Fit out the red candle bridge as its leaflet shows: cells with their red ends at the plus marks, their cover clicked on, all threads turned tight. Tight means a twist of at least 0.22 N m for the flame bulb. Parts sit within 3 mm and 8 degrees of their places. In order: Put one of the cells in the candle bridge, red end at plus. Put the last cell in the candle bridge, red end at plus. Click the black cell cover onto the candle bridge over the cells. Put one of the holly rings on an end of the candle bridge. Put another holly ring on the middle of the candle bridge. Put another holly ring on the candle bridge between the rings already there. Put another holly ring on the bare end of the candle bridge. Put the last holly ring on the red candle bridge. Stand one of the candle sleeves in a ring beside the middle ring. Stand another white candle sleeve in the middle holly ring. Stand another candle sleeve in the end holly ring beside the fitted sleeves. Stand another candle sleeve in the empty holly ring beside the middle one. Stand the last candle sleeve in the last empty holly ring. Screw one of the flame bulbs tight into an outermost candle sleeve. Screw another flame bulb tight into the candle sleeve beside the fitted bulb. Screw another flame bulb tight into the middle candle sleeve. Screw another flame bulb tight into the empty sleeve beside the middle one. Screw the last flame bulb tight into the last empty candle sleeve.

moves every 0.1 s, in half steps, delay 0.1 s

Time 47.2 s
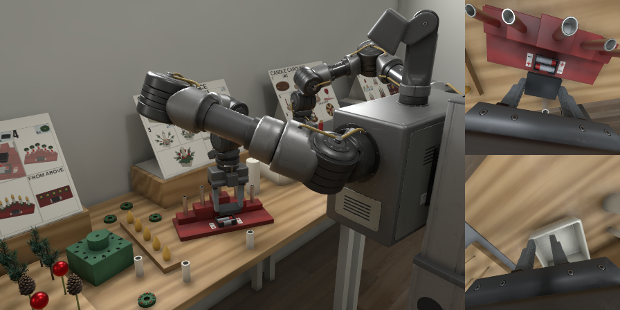C521 R564636604499600500406499465030e622545602 L497641514499600500594501533064e463547470

hold
hold
hold
L497514520505500509500
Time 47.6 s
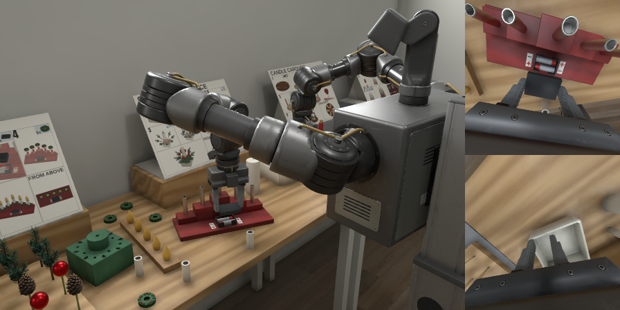C521 R564636604499600500406499465030e622545602 L497641514499600500594501533064e463547470

L493526537508500517500
L493534537508502517500
L494532525507502511500
L497528510
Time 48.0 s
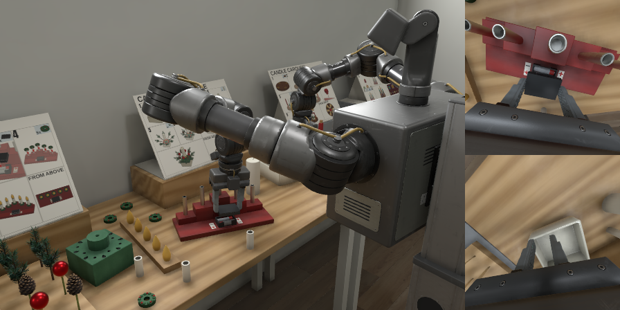C521 R564636604499600500406499465030e622545602 L496645519491600503594507533064e465549477

L498524502502500502500
L500518500
L502514500
L500506502
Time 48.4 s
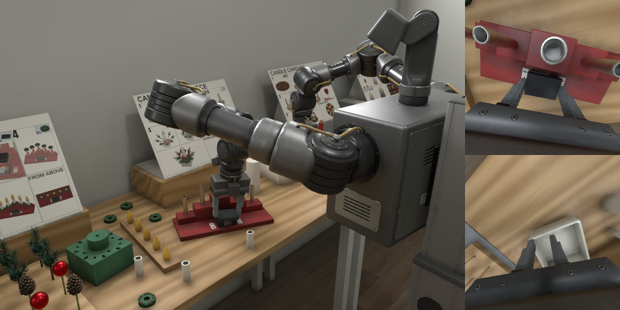C521 R564636604499600500406499465030e622545602 L495650521489599505594509533064e465553480

L498502502
L496500501
L494500501
L494500501500498498500
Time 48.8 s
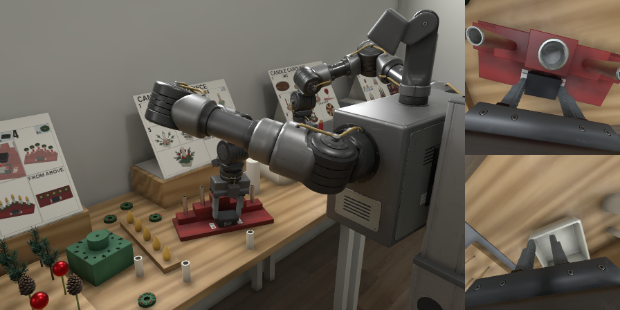C521 R564636604499600500406499465030e622545602 L495651521489599505594509533064e465554480

L498502502497498493500
L498504502494500487500
L498508502493500481500
L498510502494500485500e493506489
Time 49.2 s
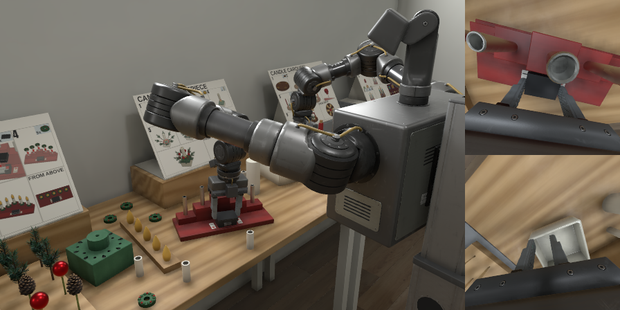C521 R564636604499600500406499465030e622545602 L494652521496600502594504533064e463556477

L500510500
L502514500
L502520498
L502518498
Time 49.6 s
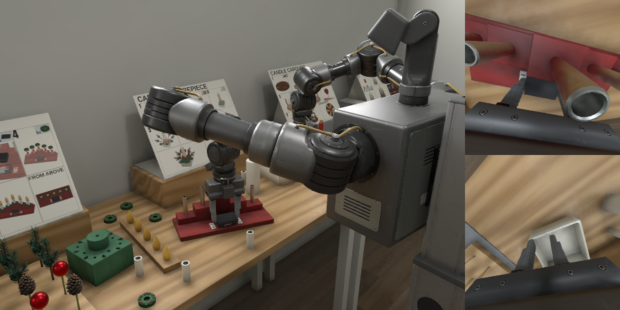C521 R564636604499600500406499465030e622545602 L494654521500600500594500533064e463556477

hold
hold
hold
L500508500500500500500
L500502500
